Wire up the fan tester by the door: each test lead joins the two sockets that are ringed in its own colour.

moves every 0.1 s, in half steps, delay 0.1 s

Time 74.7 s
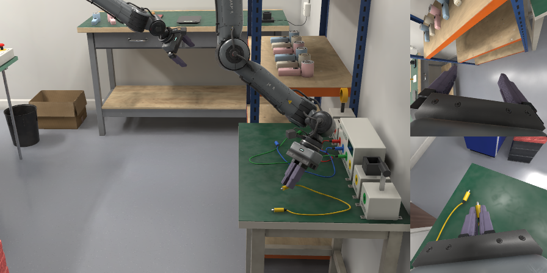C525 R556694573450579463441501581011e515600611 L478644768557571541467566433094e371560749

R531500520500444500500e480494483
R532500522500444500500e479490476
R531500523500444500500
R531500523500444500500
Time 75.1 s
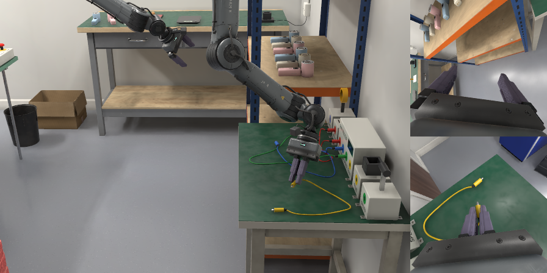C525 R563694578470579446412500548011e510598607 L478644768557571541467566433094e371560749

R532500524501444499500
R534500526501444499500
R534500526500444500500
R532500527500444500500
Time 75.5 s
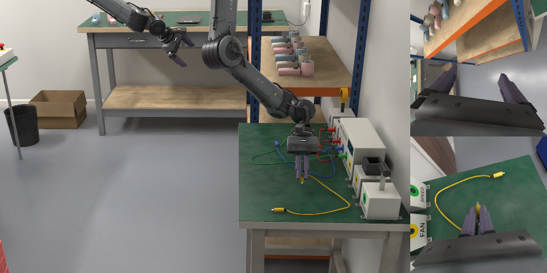C525 R570694583496579439400500507011e508595599 L477644768557571541467566433094e371560749

R532500527500444500500
R532500530500444500500e507480468
R532500530501444499500e509480469
R531500531501444499500e513478468
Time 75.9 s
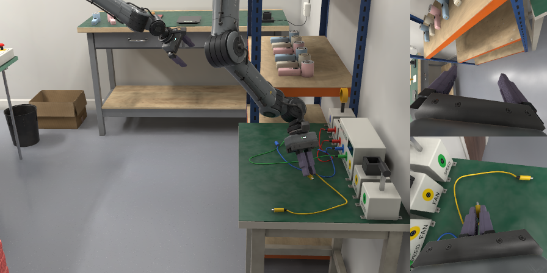C525 R577694590522579442407500464011e510590591 L478644768557571541467566433094e371560749

R531500531500444500500
R532500533500442500500
R532498533500442500500
R529498533501444501500
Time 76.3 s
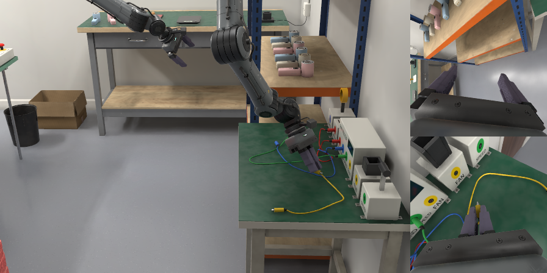C525 R584694597545578457431500428011e514585584 L478644768557571541467566433094e371560749

R528500534501444501500
R527500536500444500500
R529502533501448499500
R532502530503454500500
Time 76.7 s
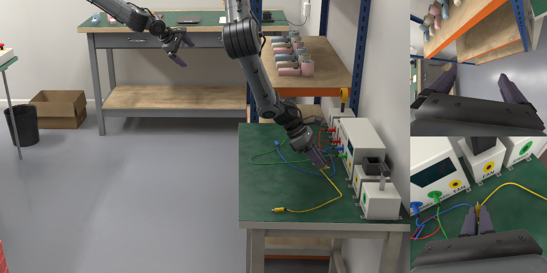C525 R591694604558579479467499405011e521580578 L478644768557571541467566433094e371560749

R535504519500468500500
R535504507500482500500
R524504504
R517500500
